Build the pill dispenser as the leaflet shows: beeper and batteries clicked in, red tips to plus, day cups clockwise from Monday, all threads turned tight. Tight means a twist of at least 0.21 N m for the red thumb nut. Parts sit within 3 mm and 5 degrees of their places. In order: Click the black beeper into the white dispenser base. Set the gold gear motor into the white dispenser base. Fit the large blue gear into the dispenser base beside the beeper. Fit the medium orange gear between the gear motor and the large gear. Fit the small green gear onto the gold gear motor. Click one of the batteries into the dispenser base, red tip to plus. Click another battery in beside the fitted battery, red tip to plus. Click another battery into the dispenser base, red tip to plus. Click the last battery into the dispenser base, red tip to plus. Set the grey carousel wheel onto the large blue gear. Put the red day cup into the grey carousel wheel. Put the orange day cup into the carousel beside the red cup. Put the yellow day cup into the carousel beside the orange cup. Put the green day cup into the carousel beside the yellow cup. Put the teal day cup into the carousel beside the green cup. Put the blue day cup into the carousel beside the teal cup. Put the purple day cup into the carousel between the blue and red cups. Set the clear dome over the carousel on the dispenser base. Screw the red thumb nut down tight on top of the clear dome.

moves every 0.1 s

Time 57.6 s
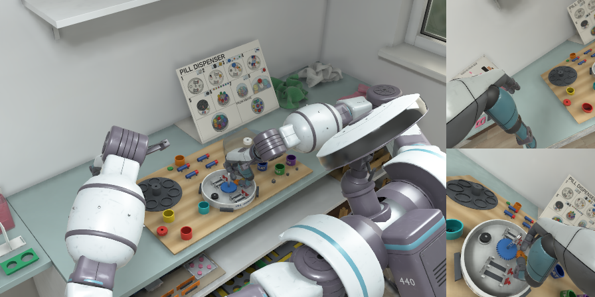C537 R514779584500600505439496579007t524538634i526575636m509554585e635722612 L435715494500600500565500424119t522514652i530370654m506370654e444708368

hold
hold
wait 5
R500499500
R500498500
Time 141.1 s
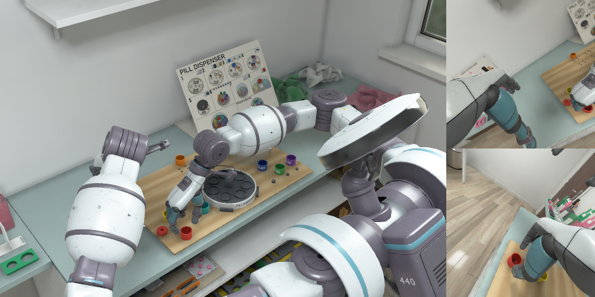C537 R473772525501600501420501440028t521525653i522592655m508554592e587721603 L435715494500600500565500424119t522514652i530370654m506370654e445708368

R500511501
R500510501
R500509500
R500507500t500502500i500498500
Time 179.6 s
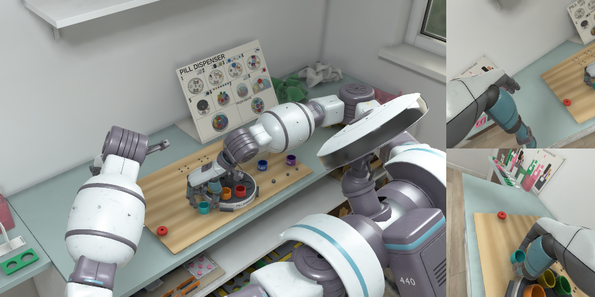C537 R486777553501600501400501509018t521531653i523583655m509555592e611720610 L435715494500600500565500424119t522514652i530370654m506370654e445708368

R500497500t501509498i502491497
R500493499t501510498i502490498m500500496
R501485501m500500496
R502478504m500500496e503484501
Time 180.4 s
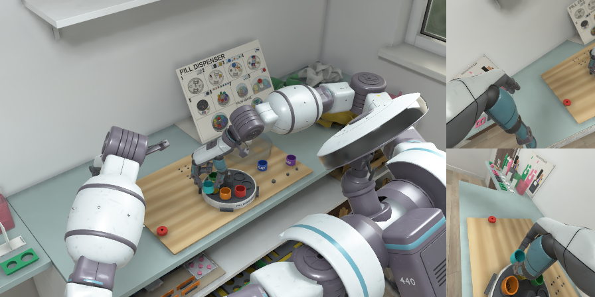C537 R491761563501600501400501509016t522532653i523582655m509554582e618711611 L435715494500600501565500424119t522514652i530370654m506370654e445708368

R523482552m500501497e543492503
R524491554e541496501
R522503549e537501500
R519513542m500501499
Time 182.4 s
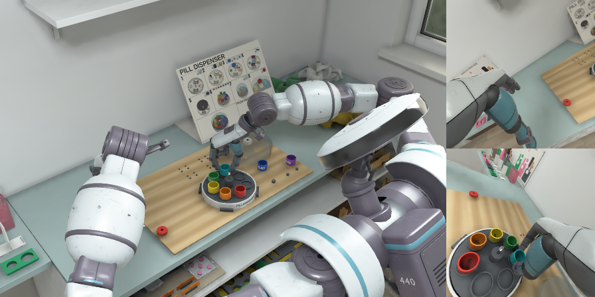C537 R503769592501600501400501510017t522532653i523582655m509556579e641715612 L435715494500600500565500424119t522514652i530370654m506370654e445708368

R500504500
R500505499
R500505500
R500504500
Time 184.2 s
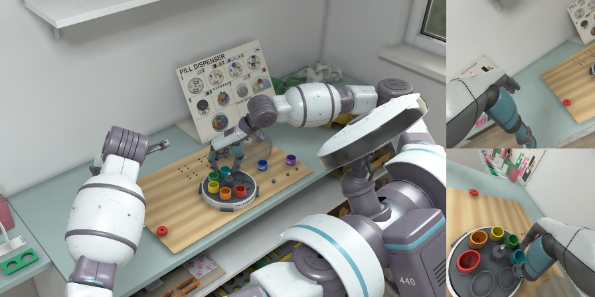C537 R503771592501600501400501510024t521527653i522588655m509555581e641716612 L435715494500600500565500424119t522514652i530370654m506370654e445708368

Rt500501500m500500507
Rm500500507
Rm500500503
Rm500500503
Rm500500503
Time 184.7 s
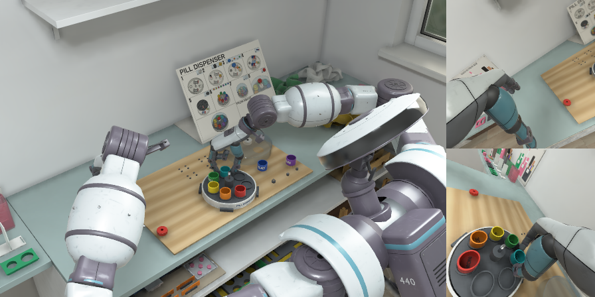C537 R503771592501600501400501510024t521528653i522588655m509555589e641716612 L435715494500600500565500424119t522514652i530370654m506370654e445708368

R500499500
R500494500e499493500
R501487499m500500502
R506483502500499500500m500499502
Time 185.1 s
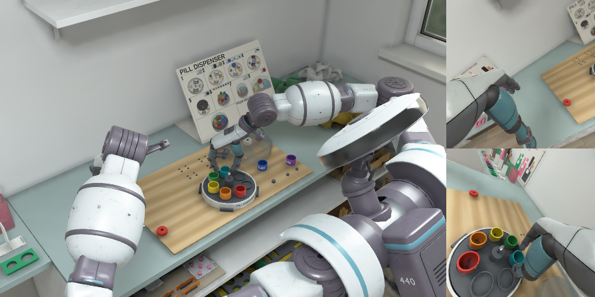C537 R503768592501600501400501510023t521528653i522588655m509555592e642714612 L435715494500600500565500424119t522514652i530370654m506370654e445708368

R513484505500498500500t500499500
R524489512500496500500t500496500i500503499
R533494517500494500500
R543500522500492500500e545500492
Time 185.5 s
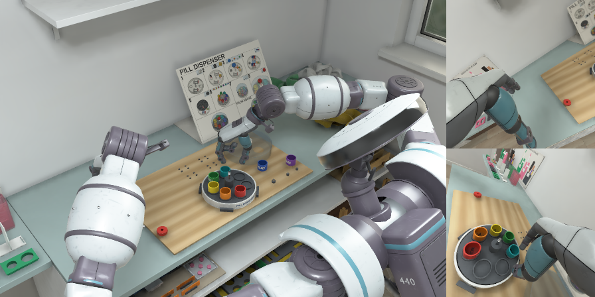C537 R512764595500600501400500505027t521525653i522590654m509554593e651713611 L435715494500600501565500424119t522514652i530370654m506370654e445708368

R548503524499491500500t500499500e549500489
R547506523499491499500
R542508521499492499500
R533512516500494499500
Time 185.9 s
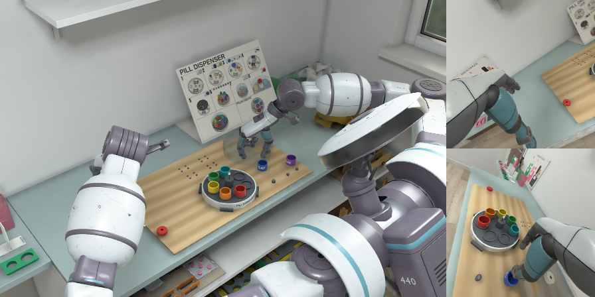C537 R530766604500600501400500492028t521524653i522591654m509554593e669714606 L435715494500600501565500424119t522514652i530370654m506370654e445708368

R524512513500495500500
R514513507
R506511504
R501507501
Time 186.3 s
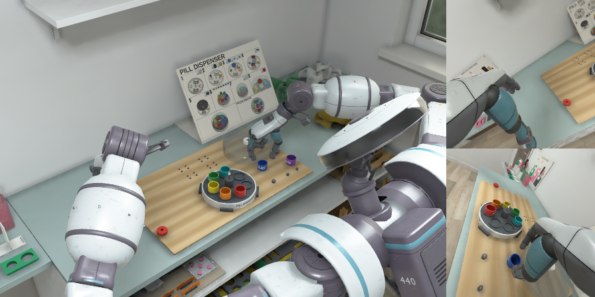C537 R537770608500600501401500488028t521524653i522591654m509554593e675716604 L435715494500600501565500424119t522514652i530370654m506370654e445708368

R500503500500500499500
hold
hold
hold
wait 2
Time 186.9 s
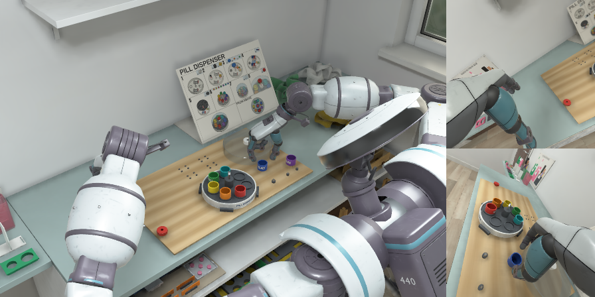C537 R537771608501600501401501488028t521524653i522591654m509554593e675717604 L435715494500600500565500424119t522514652i530370654m506370654e445708368

R499504500
R499508501499500500500
R499510501
R500510501
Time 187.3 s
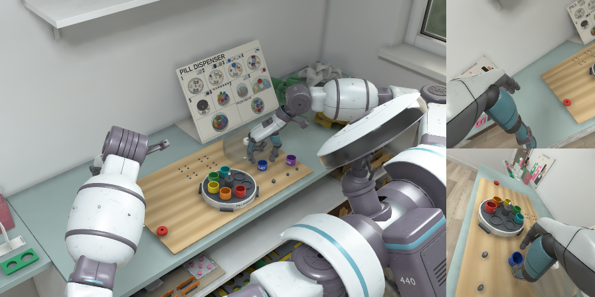C537 R537774608501600500401501488028t521524653i522591654m509554593e675718604 L435715494500600500565500424119t522514652i530370654m506370654e445708368

R500509499
R500508499t500502500e501500500
R500505500t500505500i500496500e501499500
R500503500t500505500e501499500
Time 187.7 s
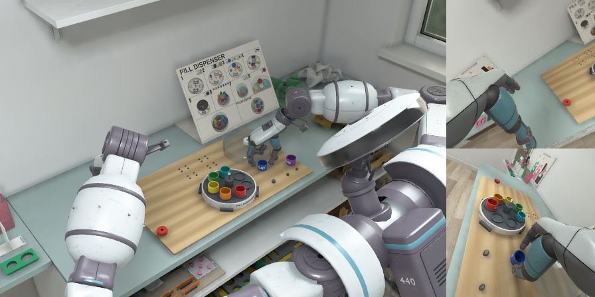C537 R537777608501600500401501488024t521527653i522590654m509554593e674718604 L435715494500600500565500424119t522514652i530370654m506370654e445708368

Rt500505500e500499500
R500501500t500504500i500497500
Rt500504500i500497500
Rt500504500i500497500
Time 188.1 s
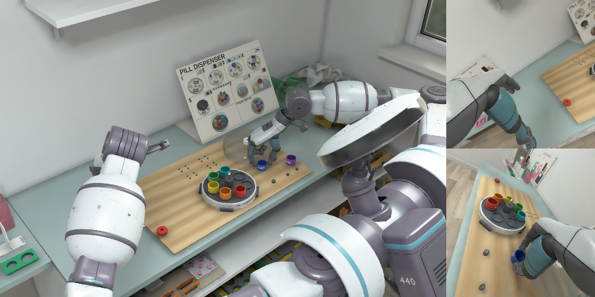C537 R537777608501600500401501488017t522532653i522586654m509554593e674718604 L435715494500600500565500424119t522514652i530370654m506370654e445708368

Rt500504500i500497500
Rt500501500i500499500
Rt500503499i500496499m500500498
R500497499t500507498i501493498m500499496
R500493499t501508498i501492498
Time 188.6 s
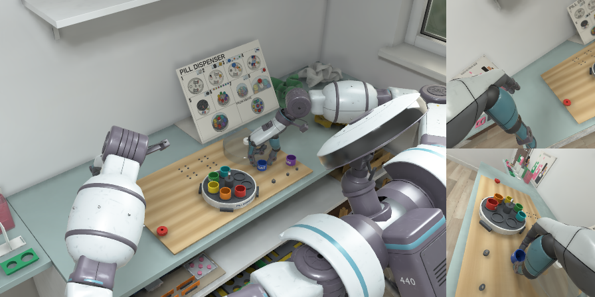C537 R537776608501600500401501488015t521533653i523585654m509554590e674718604 L435715494500600500565500424119t522514652i530370654m506370654e445708368

R496487495500499500500t501509498i501492499m500500496
R490482490500497500500m500500496
R480480482500494500500m500500496
R472482475500492500500m500500496
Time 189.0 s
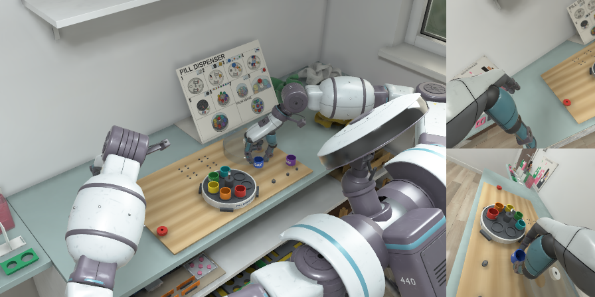C537 R532769603500600500402500482015t521534653i523585655m509554586e671716605 L435715494500600500565500424119t522514652i530370654m506370654e445708368

R467486471500491500500e466495511
R467490470500490500500m500500496e464495510
R471494473500491500500e466497508
R476499477500493500500m500500497e472501506
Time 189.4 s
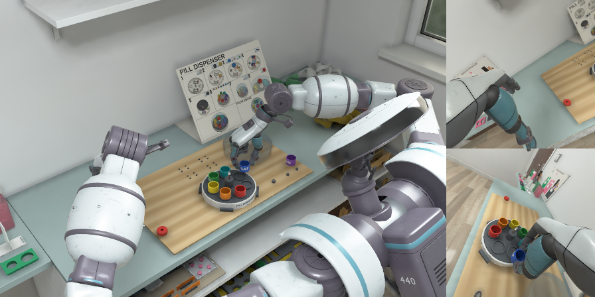C537 R519766591501600500405501470015t521534653i523585655m509554581e657715609 L435715494500600500565500424119t522514652i530370654m506370654e445707368

R484504484500495500500m500501498
R490507491
R496506497m500502498
hold
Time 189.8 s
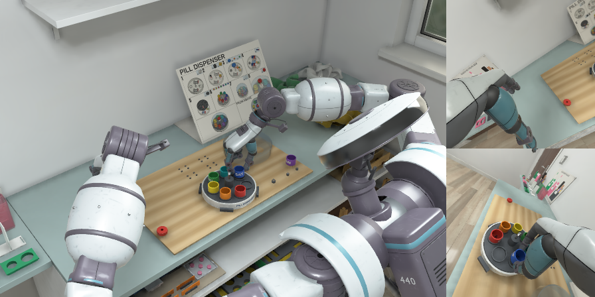C537 R515768588501600500406501467016t521534653i523585655m509555579e651716610 L435715494500600500565500424119t522514652i530370654m506370654e445707368

R500500500
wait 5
R501500500
R501501501
R501502501
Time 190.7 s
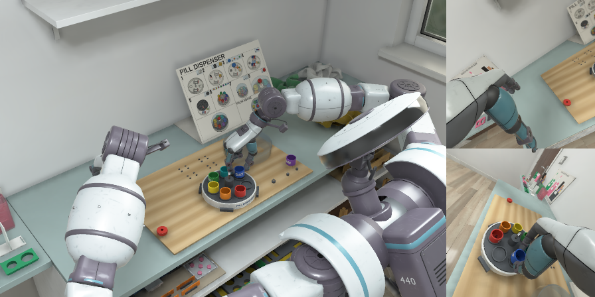C537 R516768588501600500406501467016t521534653i523585655m509556578e651716610 L435715494500600500565500424119t522514652i530370654m506370654e445707368

R501504501
R500505501
R500505500
R500504500
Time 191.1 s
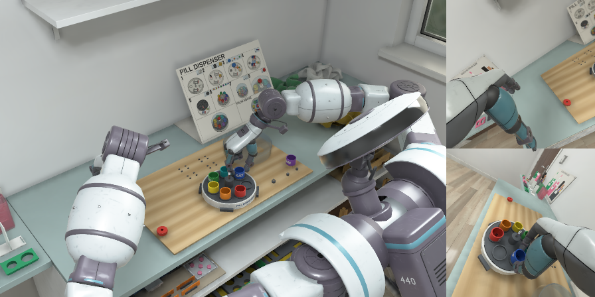C537 R516770589501600500406501467016t521534653i523585655m509556578e651717610 L435715494500600500565500424119t522514652i530370654m506370654e445707368

R500504500
hold
hold
hold
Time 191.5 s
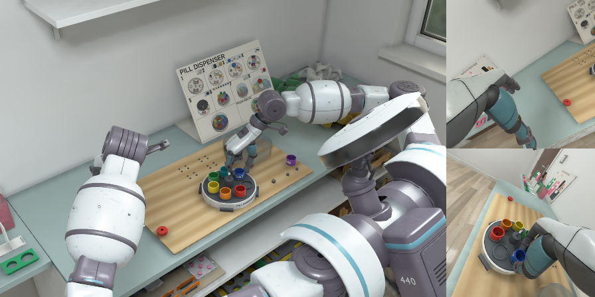C537 R516771589501600500406501467016t521534653i523585655m509556578e651718610 L435715494500600500565500424119t522514652i530370654m506370654e445707368

hold
Rt501504499i501496499
Rt500501500i500499500
Rt500499500i500501500
hold
Rt500499500i500501500
Rt500499500i500501500
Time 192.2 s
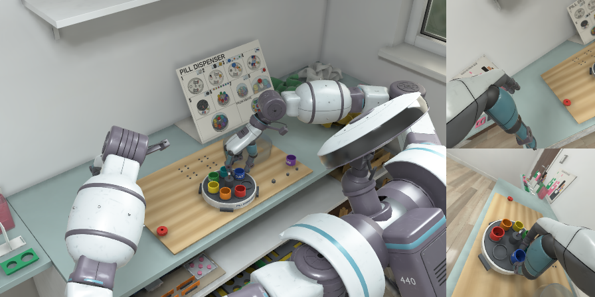C537 R516771589501600500406501467019t521532653i523586655m509556578e651718610 L435715494500600500565500424119t522514652i530370654m506370654e445707368

Rt500498500i499503500
Ri499502500
Rt500497500i500501500m500499504
Rm500499507
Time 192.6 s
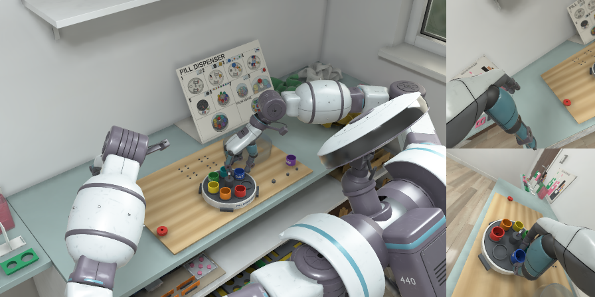C537 R516771589501600500406501467022t521530653i522589655m509555580e651718610 L435715494500600500565500424119t522514652i530370654m506370654e445707368

Rm500500507
Rt500499500m500500508
Rm499500507
Rm499499506
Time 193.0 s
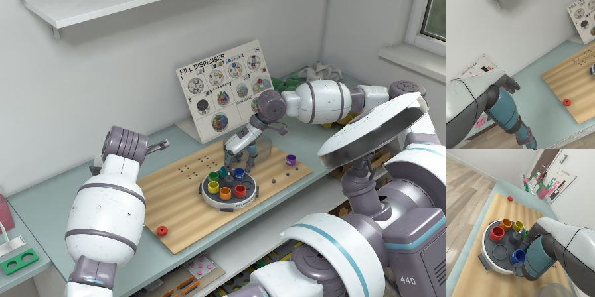C537 R516771589501600500406501467023t521529653i522589655m509555590e651718610 L435715494500600500565500424119t522514652i530370654m506370654e445707368

Rm500500503
R500499500m500500502
R500493499
R501487500
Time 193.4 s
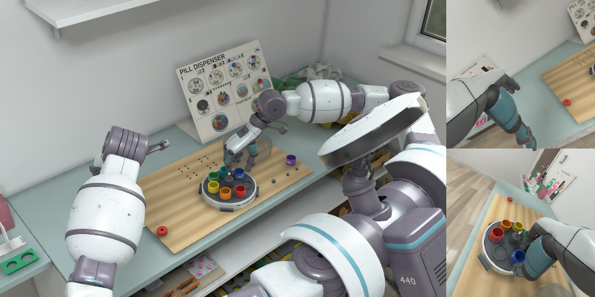C537 R516769588501600500406501467022t521529653i522589655m508554593e651717610 L435715494500600500565500424119t522514652i530370654m506370654e445707368

R506482503
R514483507t500497500i499501500
R525486514500499500500t500496500i499503500e525492496
R536492520e536494492
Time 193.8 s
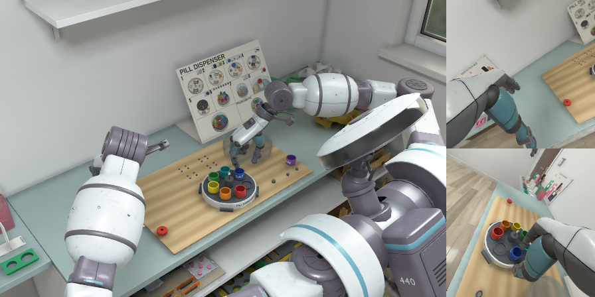C537 R523763592501600501406501466026t521526653i522590655m508554593e657715609 L435715494500600501565500424119t522514652i530370654m506370654e445708368

R547496527500499500500e544498488
R554498531500498500500e550500484
R558504532e550502482
R556505532500498499500e546501481
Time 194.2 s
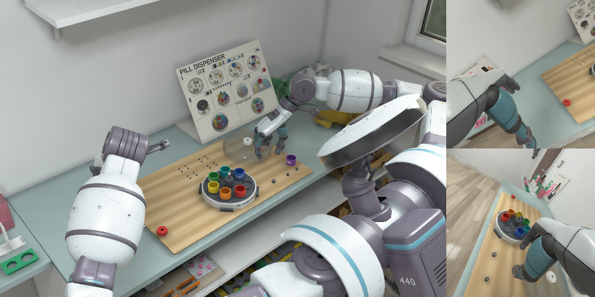C537 R544763604500600501407500465028t521525653i522591655m508555593e676714603 L435715494500600501565500424119t522514652i530370654m506370654e445708368

R550509529e539501482
R543509525e534501483
R534512519500499500500e526501486
R526513515
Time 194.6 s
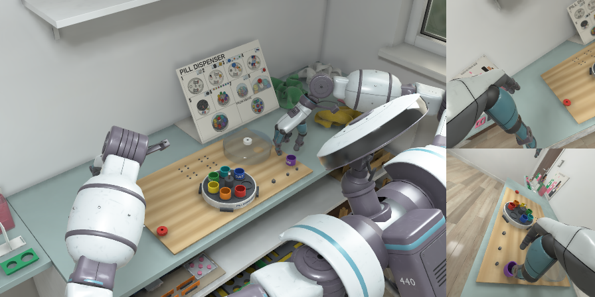C537 R561767613499600501407500463028t521525653i522591655m508555593e691715596 L435715494500600501565500424119t522514652i530370654m506370654e445708368

R515513509500499499500
R506512504
hold
R499503500
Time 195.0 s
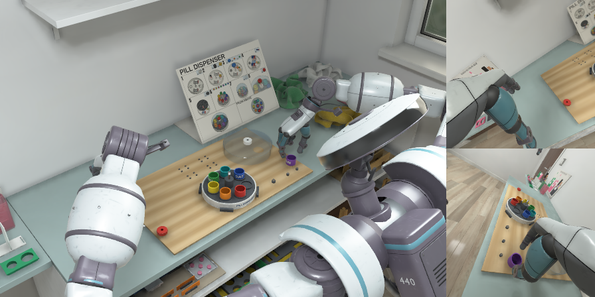C537 R563771615500600500407500462028t521525653i522591655m508555593e693716595 L435715494500600500565500424119t522514652i530370654m506370654e445708368

hold
hold
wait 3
R500504500499500500500
R500508501
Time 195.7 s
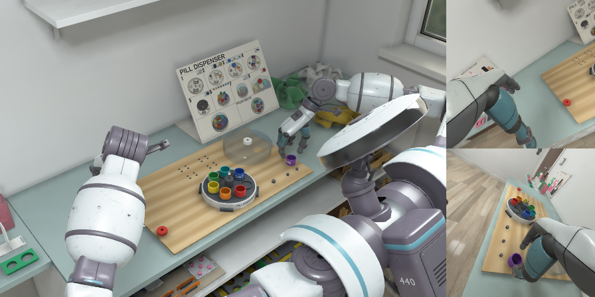C537 R563772615500600500407500462028t521525653i522591655m508555593e693716595 L435715494500600500565500424119t522514652i530370654m506370654e445708368

R500511501
R500510501
R500509500
R500507500t500502500i500498500
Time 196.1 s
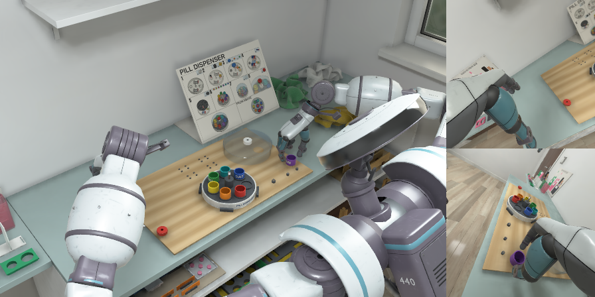C537 R563776615501600500407500462028t521525653i522591655m508555593e693717595 L435715494500600500565500424119t522514652i530370654m506370654e445708368

R500506500t501505500i501494500
hold
R500502500t500504500i500494500
Rt500503500i500494500
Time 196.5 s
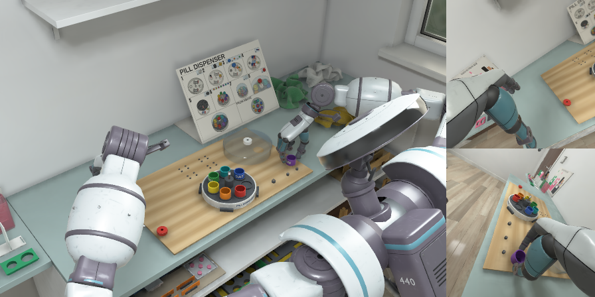C537 R563777615501600500407500462019t521530653i522585655m508554593e693718595 L435715494500600500565500424119t522514652i530370654m506370654e445708368

Rt500503500i501494500
Rt500499500i500497500
Rt500502500i500497499m500500499
Rt501506499i501494498m500500496
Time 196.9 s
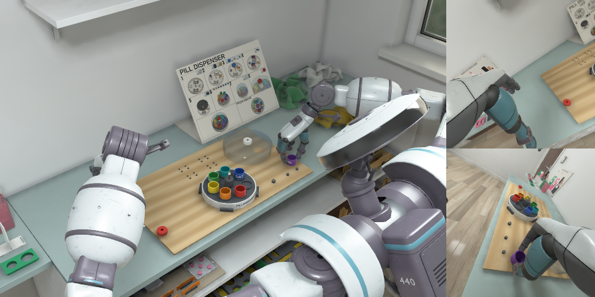C537 R563777615500600500407500462018t521529653i523582655m508555592e693718595 L435715494500600500565500424119t522514652i530370654m506370654e445708368

Rt501510498i501492498
R500497500m500500496
R499492499t501510498i501492498m500500496
R495487494i501491498m500500496
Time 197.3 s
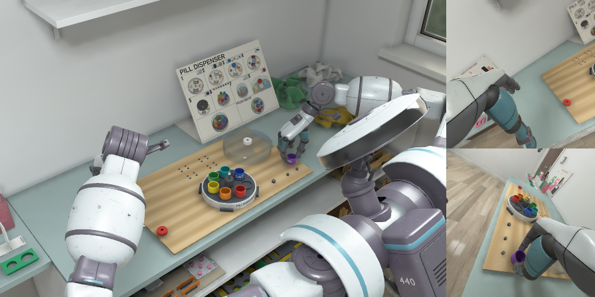C537 R563775615500600500407500463017t522531653i523582655m509555587e693717595 L435715494500600500565500424119t522514652i530370654m506370654e445708368

R488483488m500500496
R479481480500499500500m500500496
R470482473500498500500e478495512
R461485465500497500500m500500496e469495516
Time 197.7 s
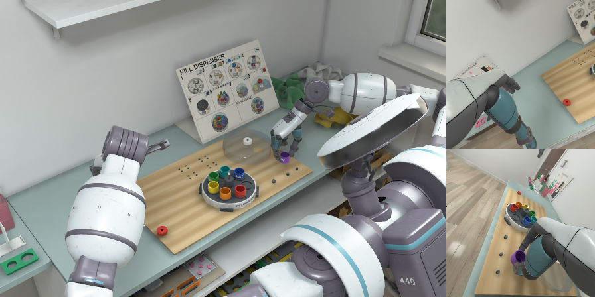C537 R554768606501600500408500461017t522531653i523582655m509555582e688716598 L435715494500600500565500424119t522514652i530370654m506370654e445708368

R455487459500497500500e463496518
R452491456500497500500e457499519
R453493456500497501500m500501498e456499517
R456497460500497501500e457500515
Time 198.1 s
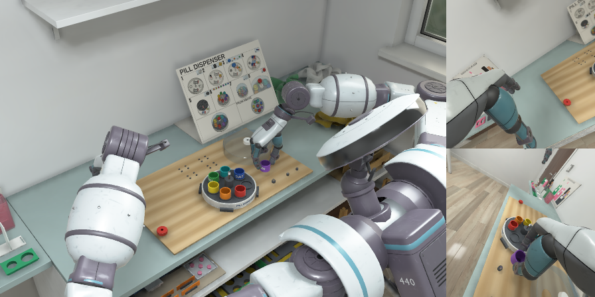C537 R535764589501600500410501457017t522531653i523582655m509555579e671715605 L435715494500600500565500424119t522514652i530370654m506370654e444708368

R462499465e460500512
R469503471500498500500e465502509
R475505477e473502507
R482507484500499501500
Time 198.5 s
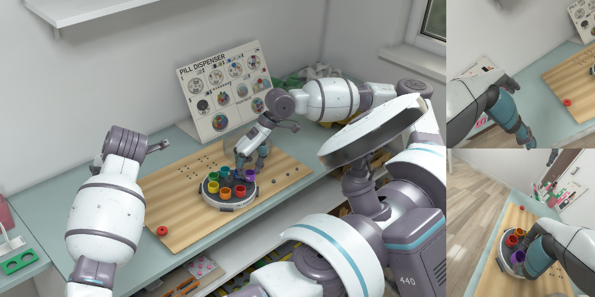C537 R523766578501600501411502455017t522531653i523582655m509556579e656715610 L435715494500600500565500424119t522514652i530370654m506370654e445708368

R491510491
R496505497
hold
R500501500
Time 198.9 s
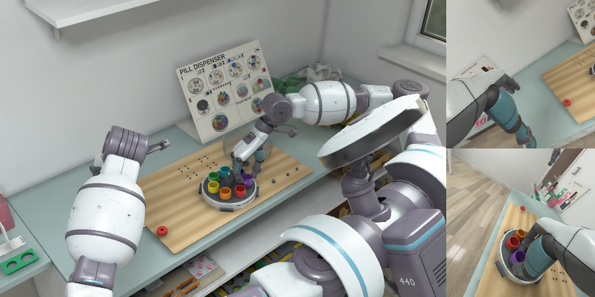C537 R521768577501600501411501455017t522531653i523582655m509556579e653716610 L435715494500600500565500424119t522514652i530370654m506370654e444708368

hold
hold
R500500500
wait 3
R499501500
R499502501
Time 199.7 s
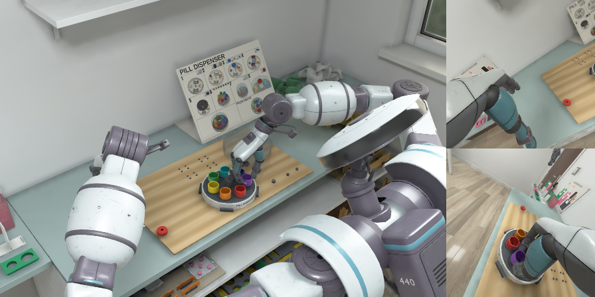C537 R521768577501600501411501455017t522531653i523582655m509556579e653717610 L435715494500600500565500424119t522514652i530370654m506370654e444708368

R499504501
R500505500
R500505500
R500504500
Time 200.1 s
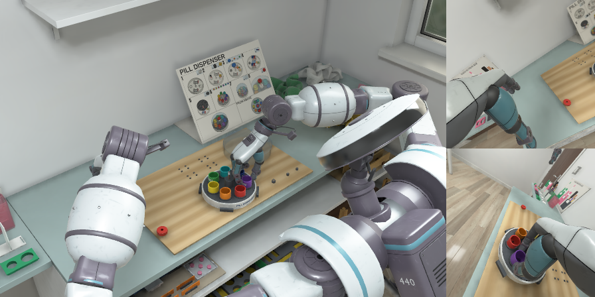C537 R521770577501600501411501455017t522531653i523582655m509556579e653718610 L435715494500600500565500424119t522514652i530370654m506370654e444708368

R500503500
R500503500
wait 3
Rt501505499i501496499
Rt501500500i500499500
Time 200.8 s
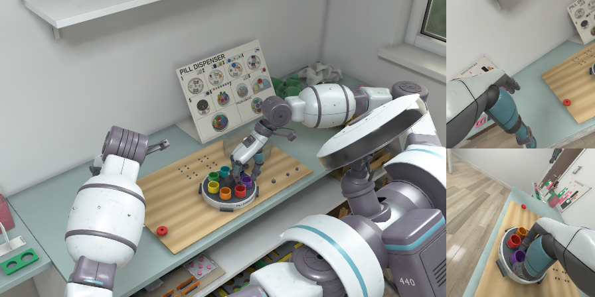C537 R521771577501600501411501455017t522531653i523582655m509556579e653718610 L435715494500600500565500424119t522514652i530370654m506370654e444708368

Rt500499500i500501500
hold
Rt500499500i500501500
Rt500499500i500501500
Rt500497500i500503500
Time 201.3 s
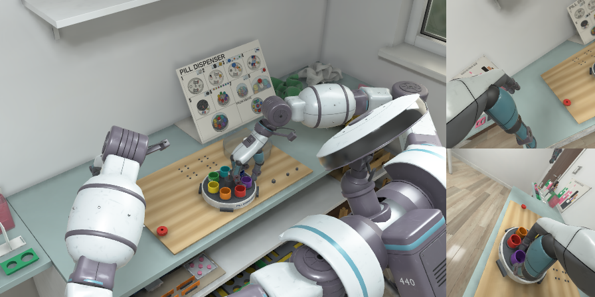C537 R521771577501600501411501455021t522529653i523584655m509556579e653718610 L435715494500600500565500424119t522514652i530370654m506370654e444708368

hold
Ri499503500m500499503
Rt500501500i499502500m500498508
Rt500501500m500498509
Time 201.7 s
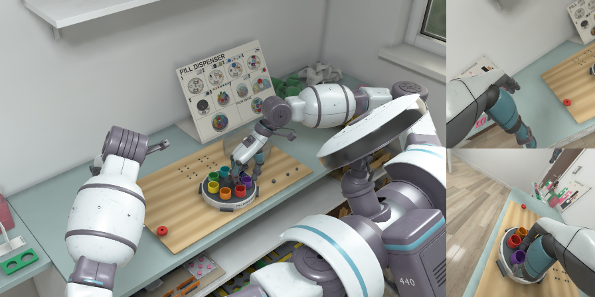C537 R521771577501600501411501455023t522527653i522587655m509554584e653718610 L435715494500600500565500424119t522514652i530370654m506370654e444708368

Ri500501500m500499509
Rm500500503
Rm500500503
Rm500500503
R500499500
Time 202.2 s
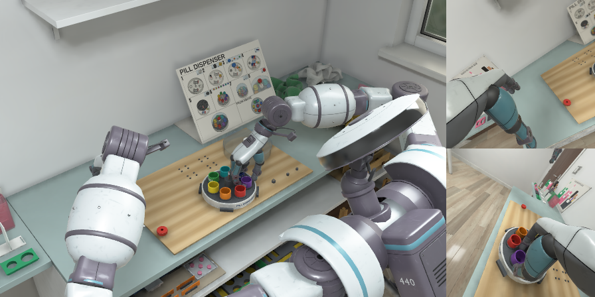C537 R521771577501600501411501455023t522528653i522588655m509553591e653718610 L435715494500600500565500424119t522514652i530370654m506370654e444708368

R500494499m500501502
R500487499
R500480502
R500476508t500499500i500501500
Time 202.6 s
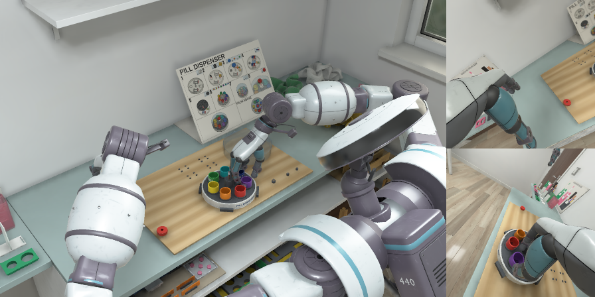C537 R521767577500600501411501455023t522528653i522588655m509554592e653717610 L435715494500600500565500424119t522514652i530370654m506370654e444708368

R502478520e502489499
R502482533
R503487546
R503493554
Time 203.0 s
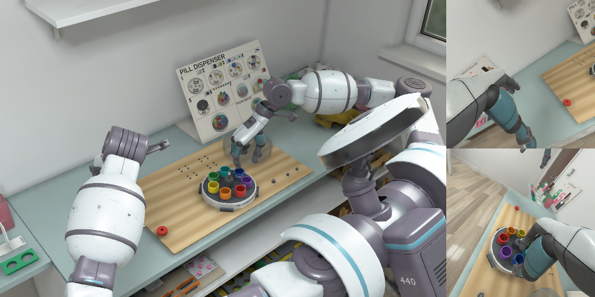C537 R521759588500600501411501455024t522527653i522589655m509554593e655714610 L435715494500600501565500424119t522514652i530370654m506370654e445708368

R504497561e501500500
R504500563e497500501
R504503562e495502501
R503505558e493505501
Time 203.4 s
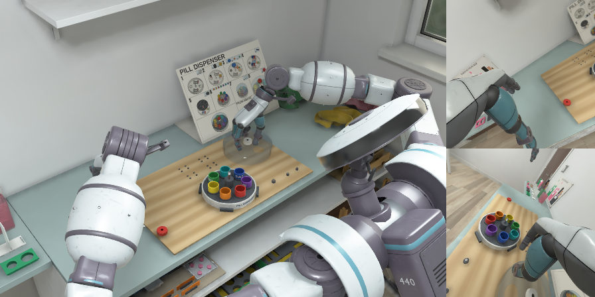C537 R523758613500600500411500455024t522527653i522589655m509554593e655715610 L435715494500600500565500424119t522514652i530370654m506370654e444708368

R503507551e492504501
R503510542e490503502
R502511534
R501512525
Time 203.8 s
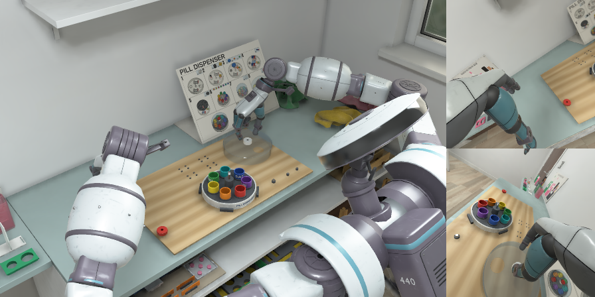C537 R524761631500600500411500455024t522527653i522589655m509554593e651716610 L435715494500600500565500424119t522514652i530370654m506370654e445708368

R500511515
R500509506
R500506501
hold
